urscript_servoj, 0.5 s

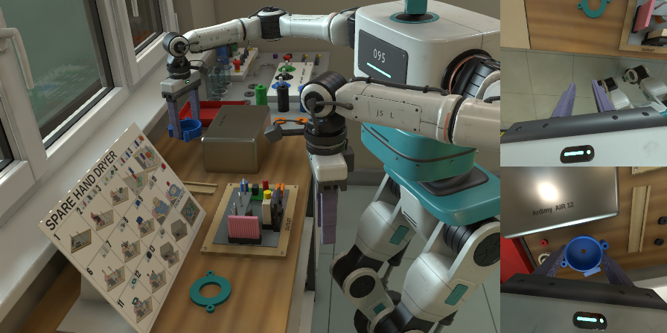R joints 83 61 -84 71 -94 89 58, 520 -471 104, 1 0 -100, 75 66 1, 85. L joints 114 60 -105 116 103 -90 39, 399 270 198, 0 0 -100, -26 -97 0, 40. Torso joints 311. Base. Camera 712 955 764, -22 -84 -50, -95 30 -8
servoj([1.4517, 1.0582, -1.4584, 1.2327, -1.6350, 1.5497, 1.0179]) # right
rq_move(85) # right
servoj([1.9966, 1.0516, -1.8407, 2.0218, 1.8028, -1.5794, 0.6779]) # left
rq_move(175) # left
set_torso([0.311])
set_base([0.000, 0.000, 0.0000])

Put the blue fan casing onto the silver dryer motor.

servoj([1.5300, 1.0093, -1.4498, 1.4738, -1.6033, 1.6507, 0.6562]) # right
rq_move(104) # right
servoj([1.9944, 1.0524, -1.8420, 2.0228, 1.8001, -1.5765, 0.6777]) # left
set_torso([0.312])
set_base([0.000, 0.000, 0.0004])
